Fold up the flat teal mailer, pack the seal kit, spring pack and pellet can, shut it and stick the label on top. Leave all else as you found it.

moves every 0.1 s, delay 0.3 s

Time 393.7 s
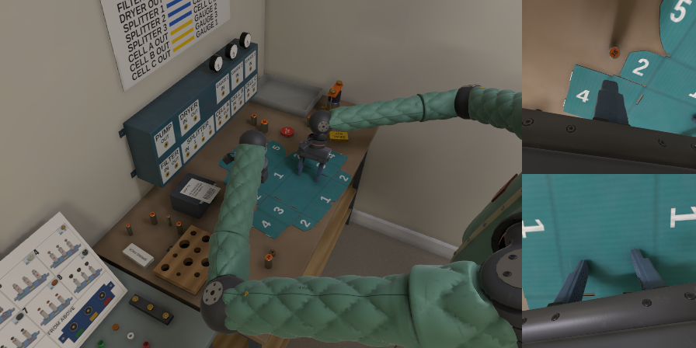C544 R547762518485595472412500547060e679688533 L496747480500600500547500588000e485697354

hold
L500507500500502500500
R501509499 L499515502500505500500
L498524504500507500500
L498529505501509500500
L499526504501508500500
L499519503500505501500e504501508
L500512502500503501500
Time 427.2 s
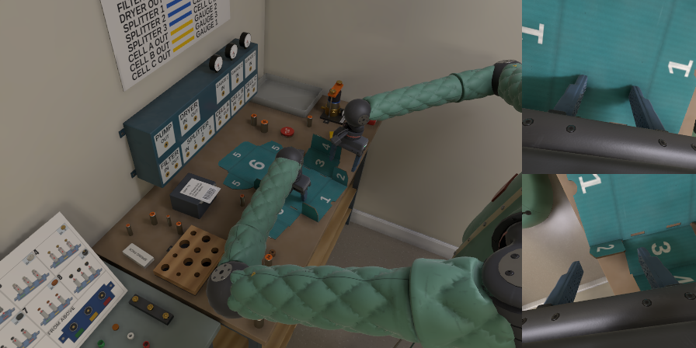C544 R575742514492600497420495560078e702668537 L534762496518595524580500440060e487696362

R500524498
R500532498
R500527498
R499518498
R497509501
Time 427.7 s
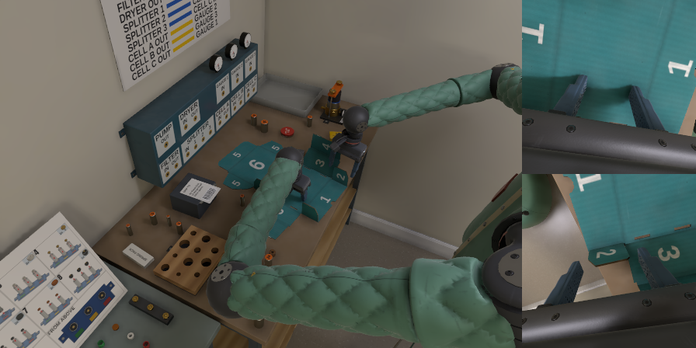C544 R576751514493600497420496560078e701670536 L534762496518595524580500440060e487696362

R495503502
R495499502
R496496502
R496492503
R495489503501500501500
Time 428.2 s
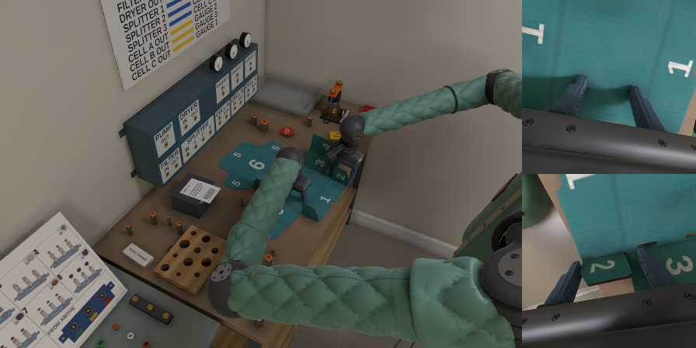C544 R574758514493600497420496560078e699675535 L534762496518595524580500440060e487696362

R493487504
R492486505
R491486506
R490486506
R488487507
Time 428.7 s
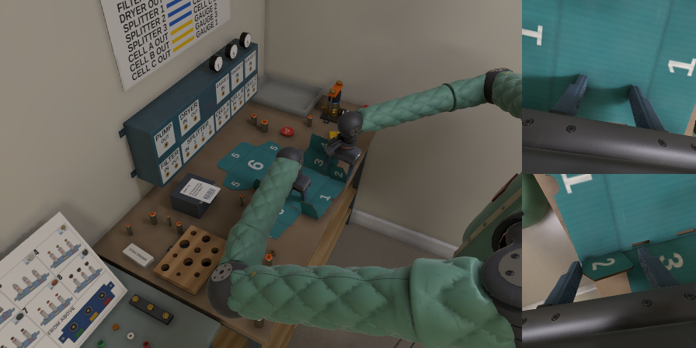C544 R572754516492600498420495560079e698674536 L534762496518595525580500440060e487696362

R487488508
R487490508
R487493508e487501502
R488496507
R491498504
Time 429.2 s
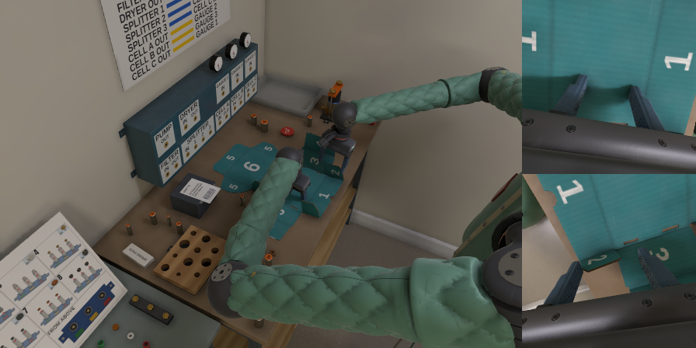C544 R567748520493600497420496560079e694674537 L534762496518595525580500440060e487696362

R496499498502500501500
R500499489503500500500
R504499476504500499500
R509499466505500498500
R515507464
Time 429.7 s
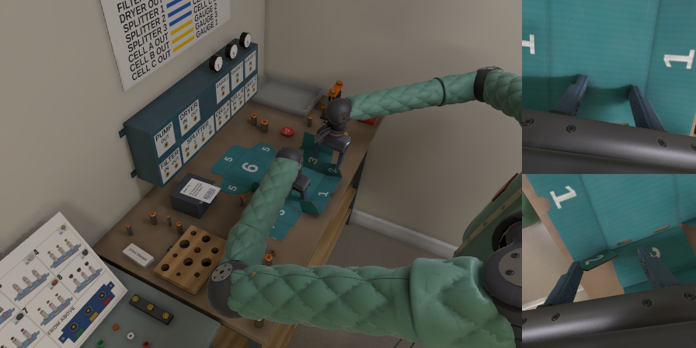C544 R563746521494600498420496560078e690674537 L534762496518595525580500440060e488696362

R518517470
R513527481
R505529493
R500524498
R499514500
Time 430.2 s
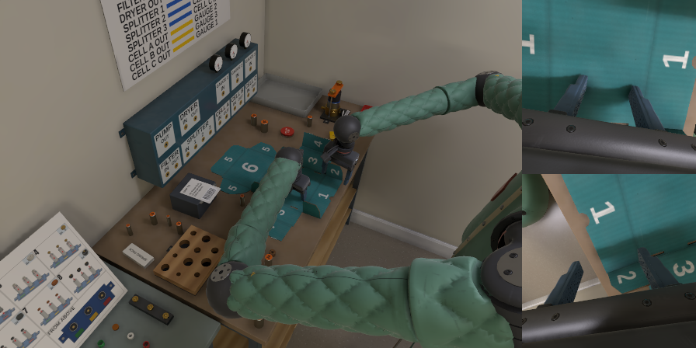C544 R569752505496600503420495559078e691677536 L534762496518595525580500440060e487696362

R495505503501500500500
R492498505
R490492503497500502500
R490487501493500505500
R488484502492500506500
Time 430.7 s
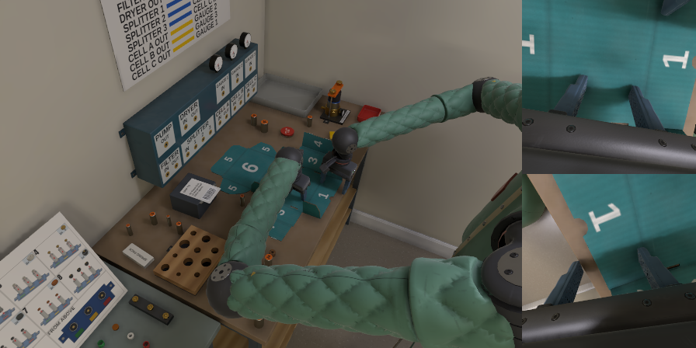C544 R568761506496600503420495559078e690682534 L534762496518595525580500440060e487696362

R486484502492500506492
R485488502491499507500
R486492501491499507467
R491499498492500506500
R494504495492500506472
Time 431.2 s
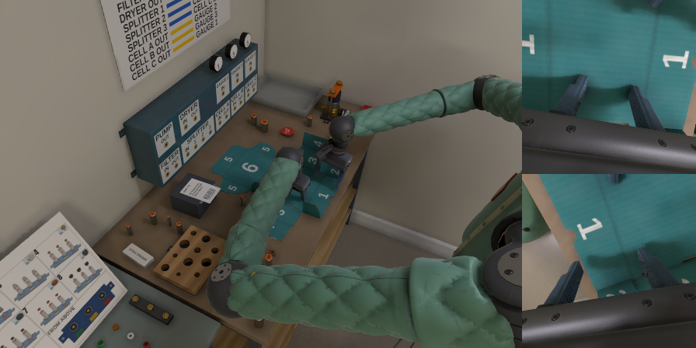C544 R561755508487599490420495560078e691680535 L534762496518595525580500440060e488696362

R498509492494500504500
R501513491496500503488e499506498
R501513491
R501511493500500501497
R500507494
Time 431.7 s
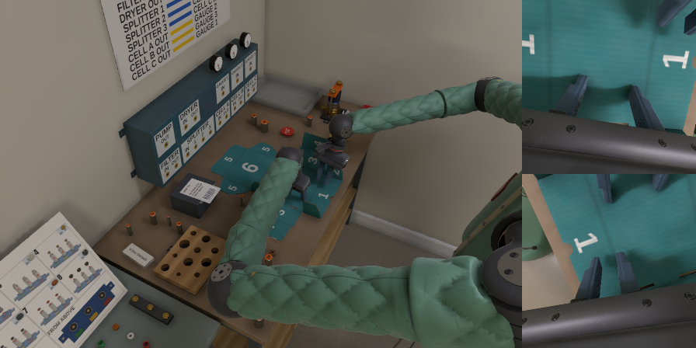C544 R558757506477594477420495560013e693681534 L534762496518595525580500440060e487696362

R501504496
R501503497
R501505497500500500492
R502507497
R500510499 L504508498
